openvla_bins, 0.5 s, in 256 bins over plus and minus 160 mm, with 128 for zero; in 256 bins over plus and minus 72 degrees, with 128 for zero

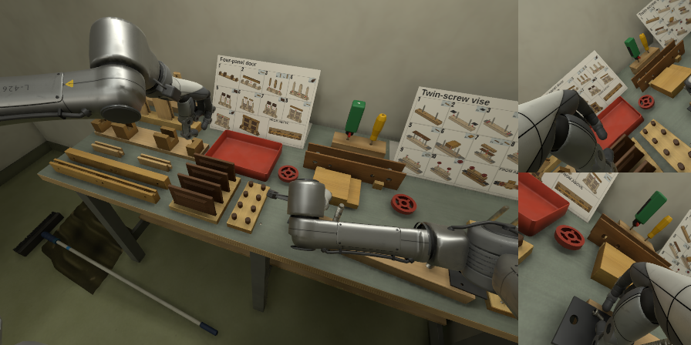R 150 127 744, 3 71 71, 53 -61 59, 7, tips 17 35 122, 18 68 124, 7 47 80, -11 43 72. L -139 -96 583, 0 70 71, -51 62 -60, 5, tips 17 -35 123, 19 -67 124, 7 -47 80, -11 -43 71. Base. Head 11 46. Camera 1470, 0 -69 -72

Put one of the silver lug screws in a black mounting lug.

128 128 128 128 128 128 1 129 134 128 128 126 127 128 128 128 128 128 128 128 128 128 128 128 128 13 128 128 128 128 128 128 128 128 128 128 128 128 128 128 128 128 128
